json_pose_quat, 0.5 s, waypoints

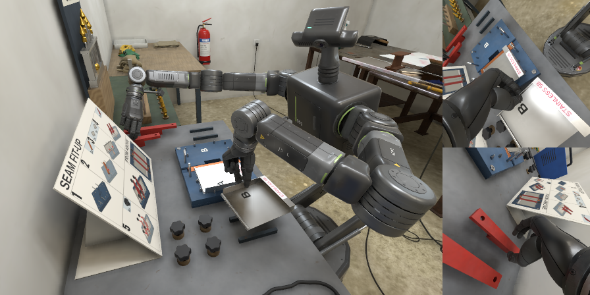R 739 -255 864, 41 0 -91, -8 100 -3, 40, tips 15 19 124, 23 74 125, 6 74 125, -10 41 66, -21 39 59. L 434 176 887, 0 34 -94, 0 94 34, 0, tips 16 -41 124, 21 -54 125, 2 -51 124, -10 -40 61, -21 -40 55. Base. Camera 677 658 1353, -28 -79 -55, -95 32 2
{"right": {"position": [0.739, -0.255, 0.864], "rotation": [0.210, -0.040, 0.977, -0.007], "gripper": 0.040, "thumb": [0.015, 0.019, 0.124], "index": [0.023, 0.074, 0.125], "middle": [0.006, 0.074, 0.125], "ring": [-0.010, 0.041, 0.066], "little": [-0.021, 0.039, 0.059]}, "left": {"position": [0.434, 0.176, 0.887], "rotation": [0.000, -0.002, -0.985, -0.174], "gripper": 0.000, "thumb": [0.016, -0.041, 0.124], "index": [0.021, -0.054, 0.125], "middle": [0.002, -0.051, 0.124], "ring": [-0.010, -0.040, 0.061], "little": [-0.021, -0.040, 0.055]}, "base": [0.000, 0.000, 0.000]}

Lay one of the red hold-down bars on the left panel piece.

{"right": {"position": [0.740, -0.256, 0.863], "rotation": [0.209, -0.040, 0.977, -0.007], "middle": [0.006, 0.075, 0.125], "little": [-0.021, 0.040, 0.059]}, "left": {"position": [0.446, 0.059, 0.923], "rotation": [0.000, -0.002, -0.977, -0.215], "thumb": [0.018, -0.071, 0.108], "index": [0.020, -0.040, 0.118], "middle": [0.005, -0.041, 0.118], "ring": [-0.010, -0.041, 0.057], "little": [-0.021, -0.041, 0.052]}}
